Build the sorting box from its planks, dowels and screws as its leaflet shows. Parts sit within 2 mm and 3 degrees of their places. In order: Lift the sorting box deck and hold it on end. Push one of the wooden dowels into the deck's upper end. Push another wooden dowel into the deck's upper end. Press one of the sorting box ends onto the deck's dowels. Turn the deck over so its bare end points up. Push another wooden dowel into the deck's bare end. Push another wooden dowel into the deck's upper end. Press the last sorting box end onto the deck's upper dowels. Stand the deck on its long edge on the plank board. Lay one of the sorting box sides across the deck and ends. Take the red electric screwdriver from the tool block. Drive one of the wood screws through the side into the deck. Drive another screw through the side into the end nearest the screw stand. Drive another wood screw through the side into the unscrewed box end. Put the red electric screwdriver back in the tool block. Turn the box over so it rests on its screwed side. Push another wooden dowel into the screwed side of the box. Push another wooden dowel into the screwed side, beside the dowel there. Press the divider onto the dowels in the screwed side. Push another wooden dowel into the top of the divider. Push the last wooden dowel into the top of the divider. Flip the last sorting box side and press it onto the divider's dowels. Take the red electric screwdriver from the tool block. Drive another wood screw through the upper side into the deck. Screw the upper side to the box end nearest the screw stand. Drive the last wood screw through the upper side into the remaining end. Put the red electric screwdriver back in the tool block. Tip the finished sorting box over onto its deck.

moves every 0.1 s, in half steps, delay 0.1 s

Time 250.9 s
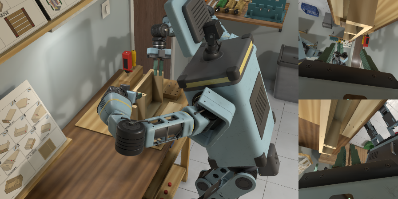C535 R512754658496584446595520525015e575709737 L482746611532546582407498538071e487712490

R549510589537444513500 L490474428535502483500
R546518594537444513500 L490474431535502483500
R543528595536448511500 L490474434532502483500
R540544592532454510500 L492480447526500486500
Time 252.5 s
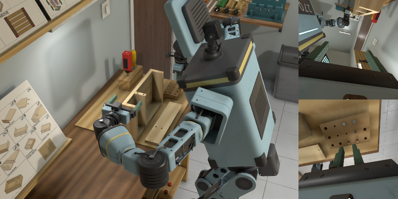C535 R544798712500600500539500592024e614727741 L479735584539500592408500539105e504726473

hold
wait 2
R500512500
R499526501
R499540501
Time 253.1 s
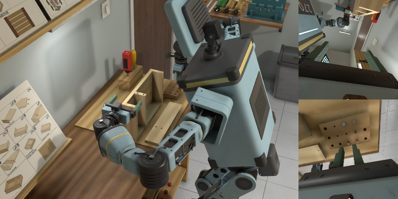C535 R544799712500600500539500592024e614727741 L479735584539500592408500539105e504726473

R499546501
R500538500
R500524500
R500512500
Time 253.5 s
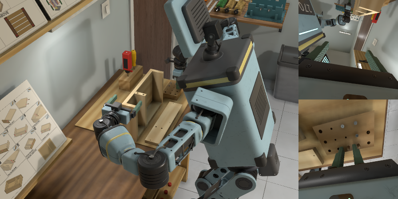C535 R544808712500600500539500592024e611729741 L479736584539500592408500539105e504726473

hold
hold
R500500500500500500476
hold
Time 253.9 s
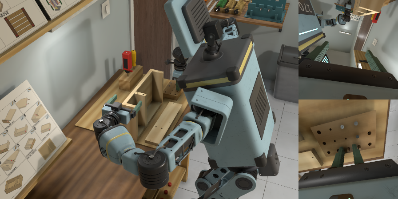C535 R544809712500600500539500592024e611729741 L479735584539500592408500539105e504726473

hold
hold
R500498500
R500484500
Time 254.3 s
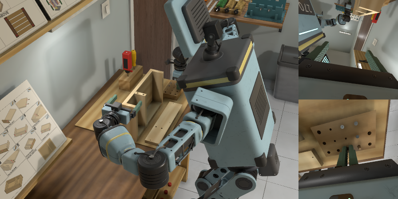C535 R544809712500600500539500592006e611729741 L479736584539500592408500539105e504726473

R500468500
R497448497
R493430493
R484416485e489476503
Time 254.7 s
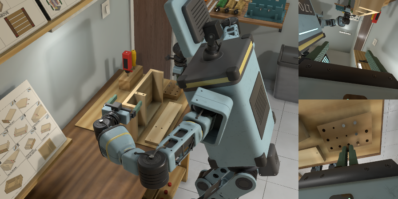C535 R543803712500600500539500592006e613728741 L479736584539500592408500539105e504726473

R477408478
R469402474
R468402473
R466402472
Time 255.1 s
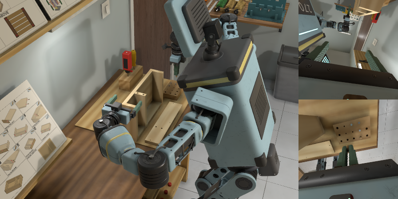C535 R538780707500600500539500592006e608722741 L479736584539500592408500539105e504726473

R466406469e448454498 Le500502500
R462414462
R459426456500498500500
R454442447
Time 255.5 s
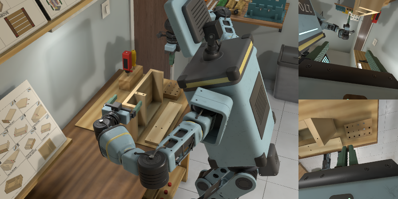C535 R530760699500600500539500592006e597713741 L479736584539500592408500539105e504726473

R450456440
R445470430e417456475
R442482422e411458467
R440494415e405466458
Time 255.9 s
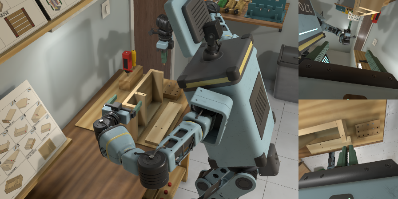C535 R519752685500600500538500592006e580704737 L479736584539500592408500539105e504726473

R437500412e403474451
R436502410e403478443
R436500410e410480438
R439502410e417482434
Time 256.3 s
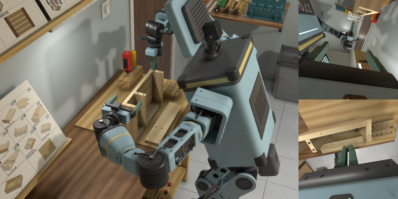C535 R506751666501600501538499592006e558697726 L479735584539500592408500539105e504727473

R439502410
R440504415
R442506419
R452514434
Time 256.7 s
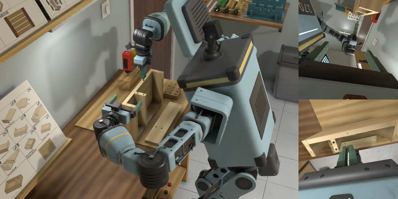C535 R494752649501600500538499592006e541695711 L479736584539500592408500539105e504726473

R466524452
R481528474
R491524489
R499514499
